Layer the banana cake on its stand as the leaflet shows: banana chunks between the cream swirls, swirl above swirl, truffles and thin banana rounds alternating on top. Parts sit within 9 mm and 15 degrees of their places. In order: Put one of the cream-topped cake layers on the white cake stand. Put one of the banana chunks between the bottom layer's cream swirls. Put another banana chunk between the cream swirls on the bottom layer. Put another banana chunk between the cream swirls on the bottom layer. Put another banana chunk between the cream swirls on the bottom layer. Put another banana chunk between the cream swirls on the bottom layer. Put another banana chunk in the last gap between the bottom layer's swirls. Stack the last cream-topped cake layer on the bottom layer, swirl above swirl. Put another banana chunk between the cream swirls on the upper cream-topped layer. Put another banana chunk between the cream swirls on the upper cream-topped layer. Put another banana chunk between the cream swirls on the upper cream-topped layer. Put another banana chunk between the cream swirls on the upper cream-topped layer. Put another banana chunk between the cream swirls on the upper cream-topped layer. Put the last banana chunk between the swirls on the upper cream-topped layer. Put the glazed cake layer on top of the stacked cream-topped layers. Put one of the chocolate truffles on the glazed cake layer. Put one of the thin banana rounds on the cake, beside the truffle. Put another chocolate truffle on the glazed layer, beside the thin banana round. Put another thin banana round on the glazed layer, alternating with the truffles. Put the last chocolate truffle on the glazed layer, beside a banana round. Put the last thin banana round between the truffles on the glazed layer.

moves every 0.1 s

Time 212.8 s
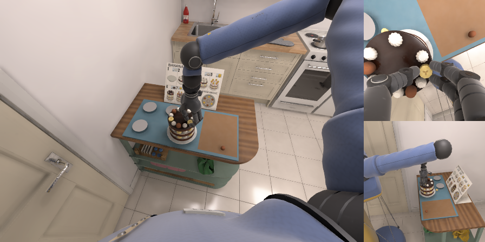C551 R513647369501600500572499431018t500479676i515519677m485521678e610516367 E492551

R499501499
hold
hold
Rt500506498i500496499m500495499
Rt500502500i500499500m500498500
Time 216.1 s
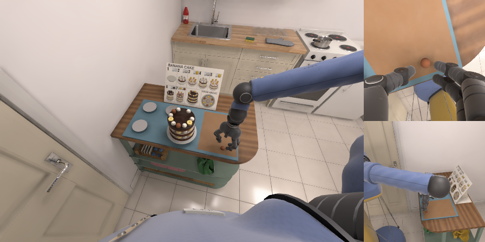C551 R565681354500600500578500438036t500470677i515528678m485528678e657543340 E492551

R502509498e507518495
R500503499
hold
hold
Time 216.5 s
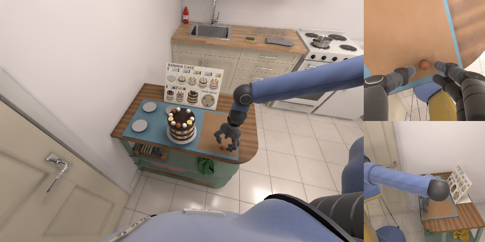C551 R565684353500600500579500438036t500470677i515528678m485528678e659547339 E492551

hold
R499505499501501499500t500498500i500502500m500502500
R499512500
R499516500
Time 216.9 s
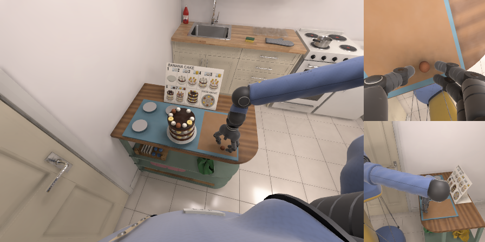C551 R565687354501600500578500438038t500469677i515529678m485530678e658548340 E492551

R499516499
R499512499
R499507499
hold
